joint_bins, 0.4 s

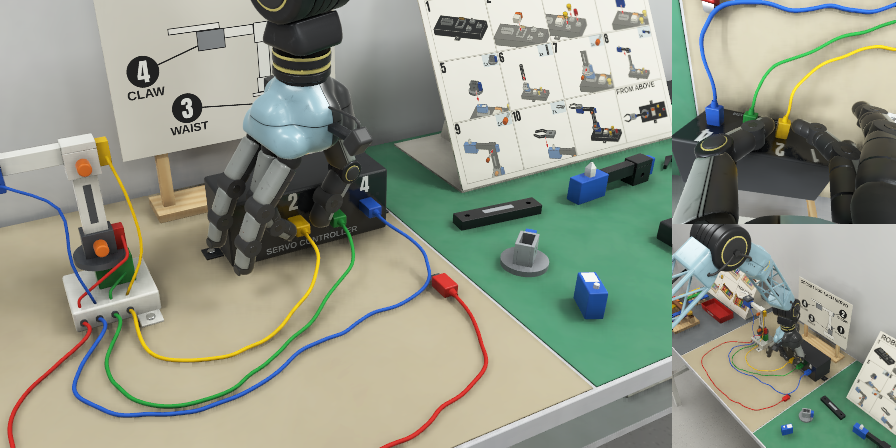R joints 25 52 12 96 -19 29 -81, 755 -214 62, 8 -3 -100, 20 98 -1, 22, tips 0 -25 175, 30 96 175, 0 21 177, -30 96 176. Torso joints 582. Camera 241 288 465, 59 -64 -50, -74 -67 -2

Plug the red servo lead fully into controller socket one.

137 115 131 148 126 123 121 41 128 129 128 128 144 119 128 130 128 128 145 118 128
